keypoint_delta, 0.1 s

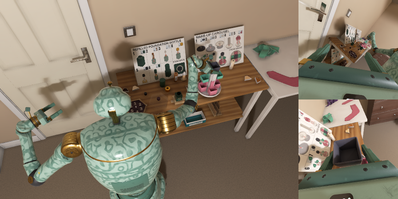R 402 1100 1063, 79 57 23, 29 -1 -96, 80. L -625 1075 746, 71 7 70, 68 -31 -66, 110. Base. Camera 1338, -4 80 59, 100 5 0

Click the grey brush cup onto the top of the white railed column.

R488469497501499501500499501 L500500500 B500500500
